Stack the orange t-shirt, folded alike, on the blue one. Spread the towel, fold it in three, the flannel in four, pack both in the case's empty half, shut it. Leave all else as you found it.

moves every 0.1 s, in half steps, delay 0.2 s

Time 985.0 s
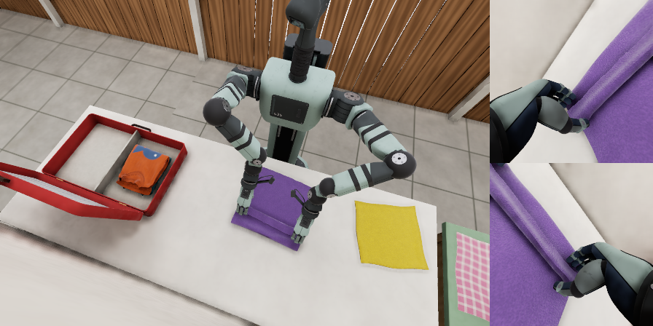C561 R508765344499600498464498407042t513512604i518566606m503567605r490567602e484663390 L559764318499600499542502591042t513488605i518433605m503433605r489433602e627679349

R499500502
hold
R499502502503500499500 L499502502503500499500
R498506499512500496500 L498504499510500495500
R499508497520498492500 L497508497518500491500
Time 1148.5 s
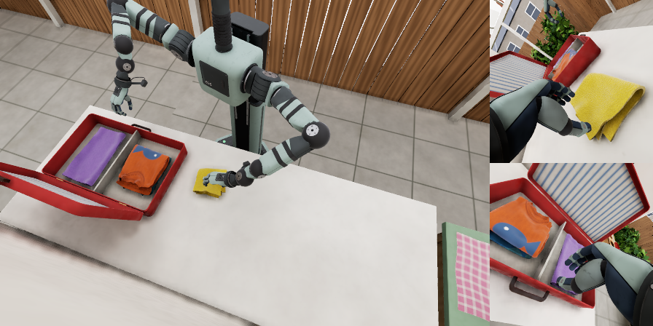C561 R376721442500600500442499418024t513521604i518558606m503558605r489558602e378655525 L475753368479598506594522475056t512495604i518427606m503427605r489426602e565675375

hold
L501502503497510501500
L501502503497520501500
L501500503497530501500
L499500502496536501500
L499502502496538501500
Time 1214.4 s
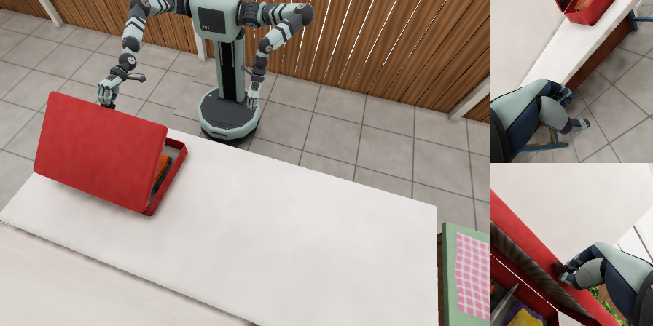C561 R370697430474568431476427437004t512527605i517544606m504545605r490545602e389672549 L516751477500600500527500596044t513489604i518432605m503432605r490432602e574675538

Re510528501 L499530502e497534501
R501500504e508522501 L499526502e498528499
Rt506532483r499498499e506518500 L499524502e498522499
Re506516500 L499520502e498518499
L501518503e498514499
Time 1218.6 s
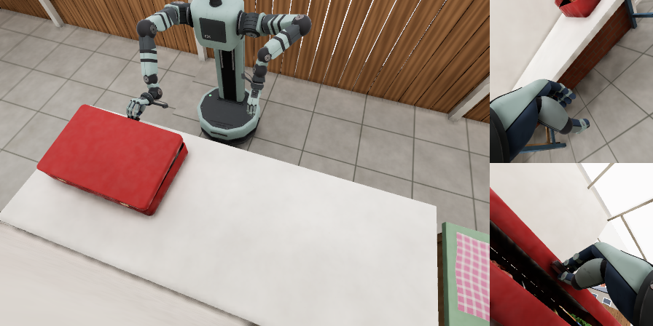C561 R377740447466530411489404472005t514527605i522544606m504545605r489545602e390696544 L516762477500600500527500596044t513489604i518432605m503432605r490432602e574686538

R503526505495500503500
R503524505495500503500 L499502502
R503520505496500501500
R503516505497500501500
R503510505
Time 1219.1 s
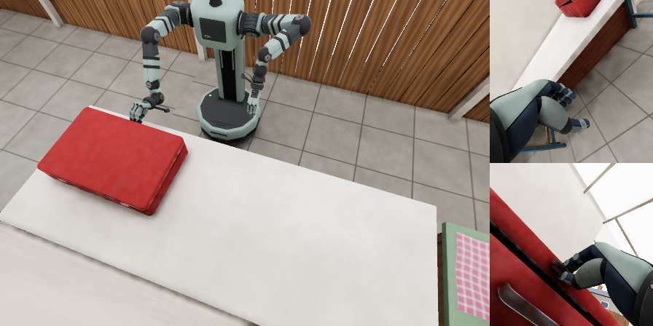C561 R377746447465524409491403478005t514527605i522544606m504545605r489545602e392703542 L516762477500600500527500596044t513489604i518432605m503432605r490432602e574686538

hold
Ri494487494r500497499
R501502503
hold
R498500506500500500500i502483493r501496498
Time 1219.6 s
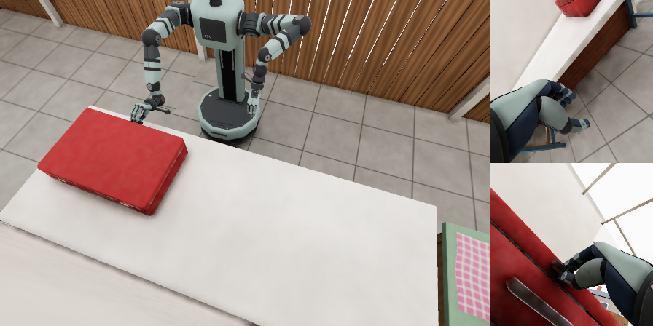C561 R377747447465523409492403479005t512527605i514545606m504545605r489545602e393705542 L516762477500600500527500596044t513489604i518432605m503432605r490432602e574686538

hold
hold
R499502504
hold
R498504506500500500500
R498506506
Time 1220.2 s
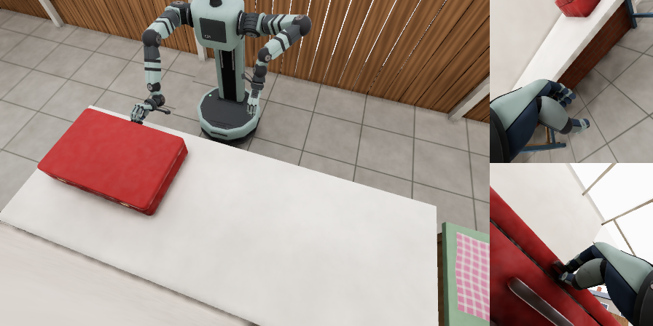C561 R377747447465522409492403479005t512527605i516545606m504545605r489545602e393705541 L516762477500600500527500596044t513489604i518432605m503432605r490432602e574686538

R498506506498500499500
R498504506
hold
hold
R500504506t502518494i501491497m500498499r500498499
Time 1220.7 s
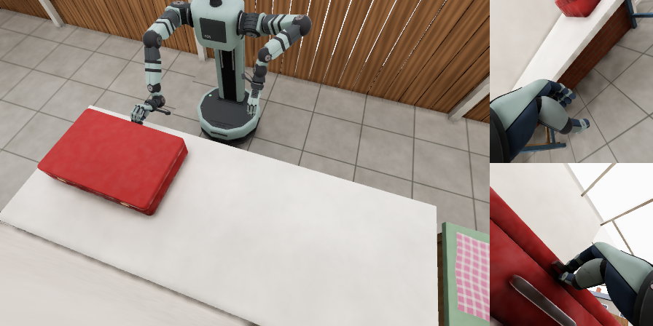C561 R377748447466521408493402481005t513528605i516545606m504546605r489545602e393706541 L516762477500600500527500596044t513489604i518432605m503432605r490432602e574686538

Rt500499500i500499500m500499500r500499500
R499504508i499500500m500501500r500501500
R501504509i499501500
Rt500500499m500501500r500501500
R498502506t500499500i500501500r500501499
R500502506t500495499i499505499m500504499r500505499
R501502509t500494500i500508497m500509499r501509500
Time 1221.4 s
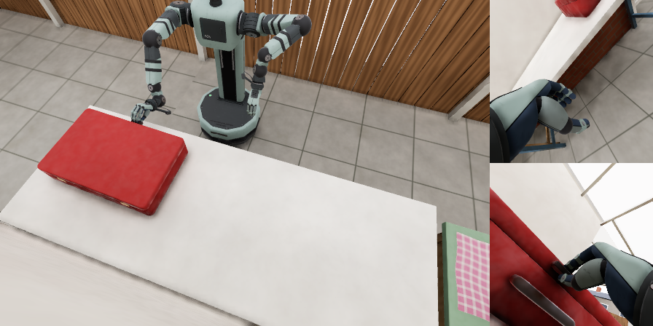C561 R378748448466521409492402480009t513526605i516547607m504548606r489547602e393706541 L516762477500600500527500596044t513489604i518432605m503432605r490432602e574686538

R504500518503500499500t500492500i501512496m500513499r501510500
R509498528505500497500t500492500i502517497m500512500r501511500
R513494538509500497500t500491500i502514501m499511500r500511500
R513492542515500494500t500490500i501511502m499510500r500512500
R507482542522500492500t500489500i501509502m499510500r500512500
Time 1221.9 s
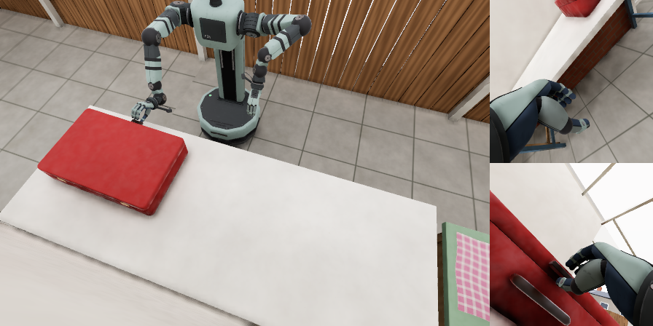C561 R379748453466524409491403477032t512517604i516561603m504561605r490559602e393700542 L516762477500600500527500596044t513489604i518432605m503432605r490432602e574686538

R504470539524500491500t500489500i500509501m500510500r500511500
R499458535527500490500t500493500r500508500
R495452534529500489500t500497500
R491450533531498489500
R491452533529498489500e418462588
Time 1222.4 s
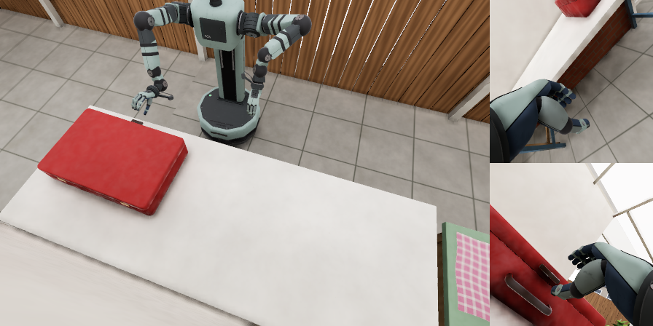C561 R380742463468545417484411458059t512503605i517575606m503575605r490575602e383681553 L516762477500600500527500596044t513489604i518432605m503432605r490432602e574686538

R492454535529498489500
R490456535527498490500
R489458534526496492500
R489460534526496492500
R489464532524498491500
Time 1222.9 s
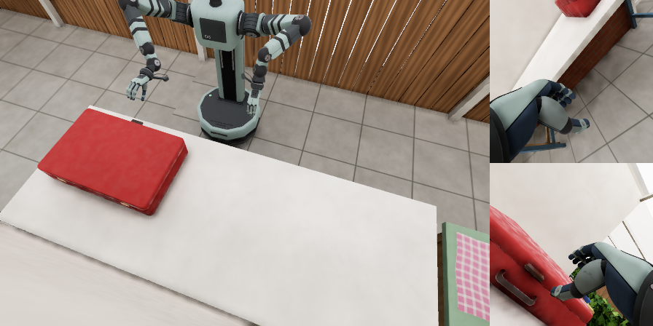C561 R378730472474568431477426436060t512503605i517576606m503575605r490576602e367674574 L516762477500600500527500596044t513489604i518432605m503432605r490432602e574687538

R488468530522498492500
R490476524516498495500
R492482516512498496500
R497492509
hold
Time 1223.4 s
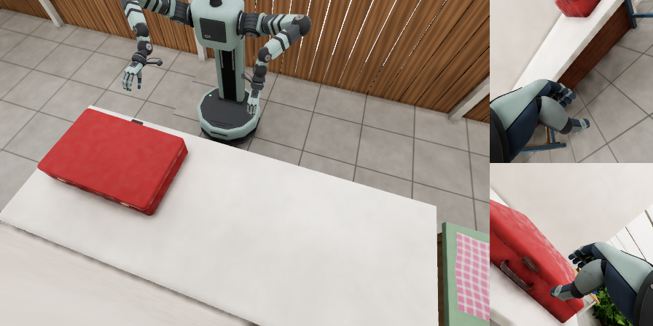C561 R376722479481581444474441423060t512503605i517576606m503575605r490576602e365669584 L516762477500600500527500596044t513489604i518432605m503432605r490432602e574687538

hold
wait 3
R500502500
hold
hold
hold
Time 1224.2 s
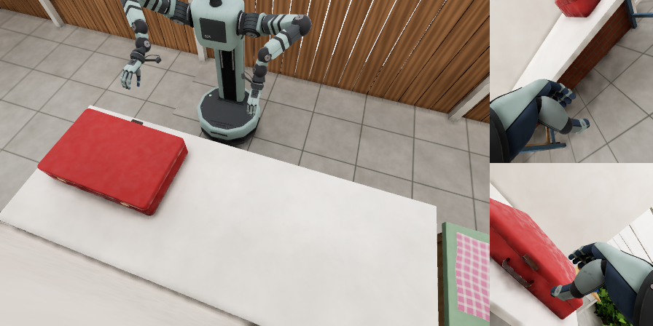C561 R375722480482582446474443422060t512503605i517576606m503575605r490576602e365669584 L516762477500600500527500596044t513489604i518432605m503432605r490432602e574687538

hold
hold
R499500502
hold
hold
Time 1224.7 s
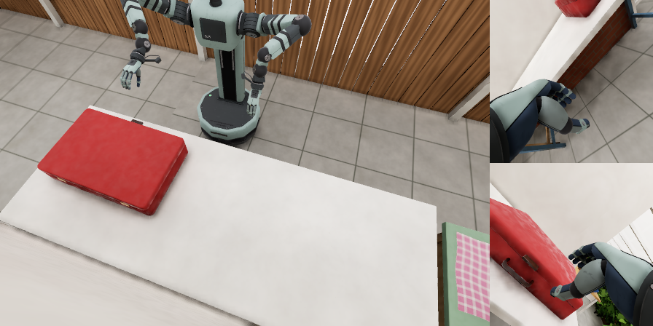C561 R375722479482582446474443422060t512503605i517576606m503575605r490576602e365669584 L516762477500600500527500596044t513489604i518432605m503432605r490432602e574687538

hold
hold
hold
hold
hold
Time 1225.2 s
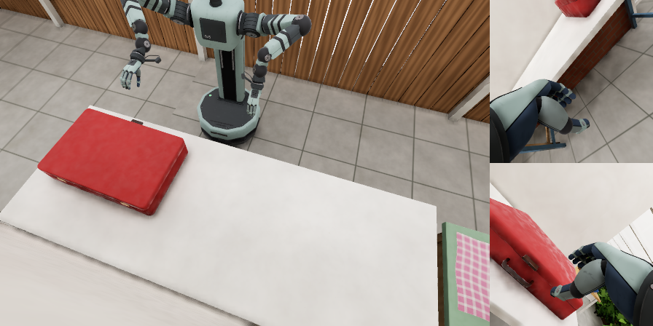C561 R375722479482582446474443422060t512503605i517576606m503575605r490576602e365669584 L516762477500600500527500596044t513489604i518432605m503432605r490432602e574687538

done
